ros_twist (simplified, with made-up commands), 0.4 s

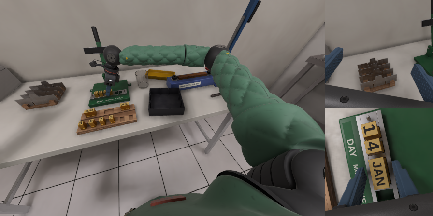R 732 107 52, 2 42 -91, 100 -4 0, 42. L 601 511 308, 94 -28 -18, -32 -90 -30, 110. Base. Camera 139 -23 427, 67 -23 -70, -32 -95 1

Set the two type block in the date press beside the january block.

right_twist: {linear: {x: -0.053, y: 0.019, z: 0.116}, angular: {x: 0.00, y: 0.00, z: 0.00}}
right_gripper: {position: 0.042}
left_twist: {linear: {x: 0.000, y: 0.000, z: 0.000}, angular: {x: 0.00, y: 0.00, z: 0.00}}
left_gripper: {position: 0.110}
cmd_vel: {linear: {x: 0.000, y: 0.000}, angular: {z: 0.000}}
